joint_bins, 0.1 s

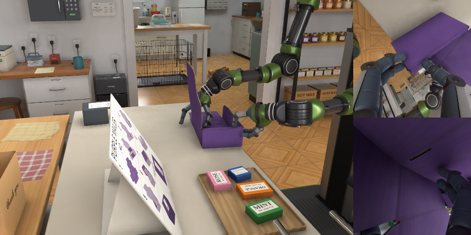R joints -10 10 80 -19 -39 -104, 666 -83 24, 43 48 -77, -74 67 1, 98, tips 0 -59 145, 12 57 146, -12 56 146. L joints 14 -4 95 79 -58 121, 544 138 76, 30 -65 -69, 74 -29 60, 31, tips 0 27 145, 12 -20 145, -12 -22 146. Torso joints 612. Base. Camera 1019 1157 545, -20 -91 -36, -98 22 -1

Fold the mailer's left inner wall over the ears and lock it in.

128 128 128 128 128 128 199 128 128 128 128 128 128 128 128 128 128 129 130 126 124 130 34 128 129 128 128 128 128 128 128 128 128 128 128 128
